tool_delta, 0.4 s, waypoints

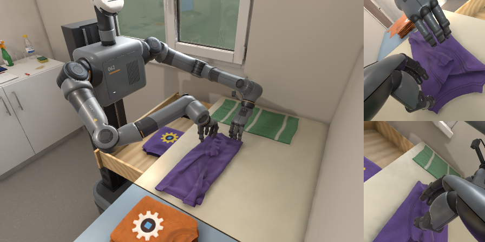R 98 697 878, 0 100 1, 56 -1 83, 38, tips 17 20 124, 26 74 125, 6 74 125, -15 74 121. L 251 713 917, -1 100 1, 53 0 85, 37, tips 17 -20 124, 26 -74 125, 6 -74 125, -15 -74 121. Base. Camera 911, -1 57 82, 100 2 0

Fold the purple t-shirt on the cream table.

R502570514500500499499t500501499i500500500m500500500r500500500 L499476518499498501499t500500500i500500500m500500500r500500500 B500500500
